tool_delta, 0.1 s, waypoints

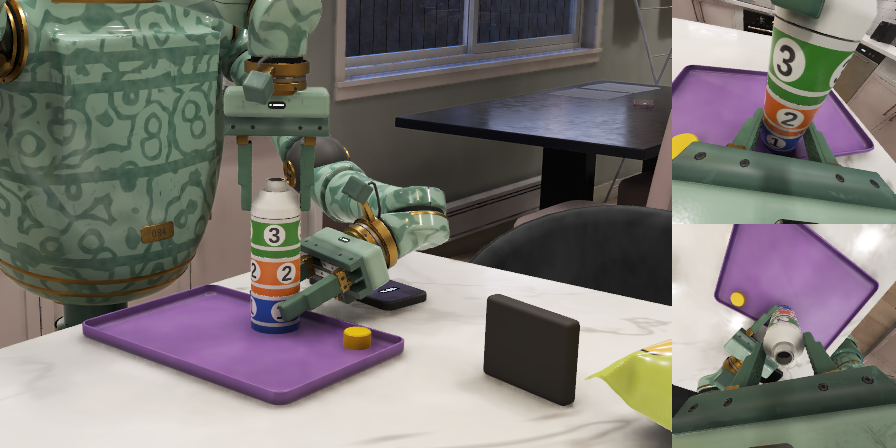R -61 269 1201, 0 100 0, -100 0 -5, 53. L -61 388 1202, -78 34 -53, -56 0 83, 53. Camera 421, 0 24 97, 100 -2 0

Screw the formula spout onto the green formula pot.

R500500500499501500511 L499500499501501501487
